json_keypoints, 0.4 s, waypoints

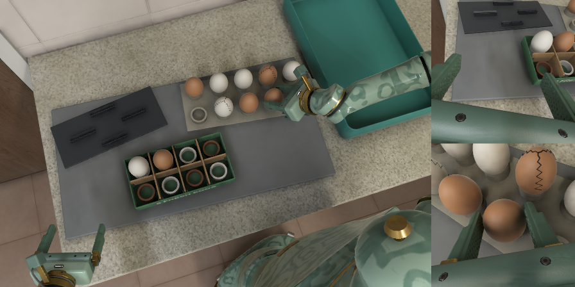R 480 -241 74, 68 20 -70, 28 -96 0, 51. L 448 364 172, 69 -48 -54, -57 -82 0, 100. Base. Camera 188 166 1044, 27 -19 -94, -58 -81 0
{"right": {"points": [398.0, -265.5, 158.5, 469.7, -207.3, 74.1, 489.7, -275.4, 74.0]}, "left": {"points": [365.4, 421.7, 236.5, 414.0, 314.3, 172.3, 482.8, 412.9, 172.0]}, "base": [0.0, 0.0, 0.000]}

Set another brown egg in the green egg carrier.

{"right": {"points": [398.4, -252.0, 209.0, 470.2, -194.2, 124.8, 490.1, -260.2, 124.7]}, "left": {"points": [365.0, 422.3, 236.5, 413.6, 314.9, 172.4, 482.5, 413.5, 172.3]}, "base": [-0.4, 0.1, 0.000]}
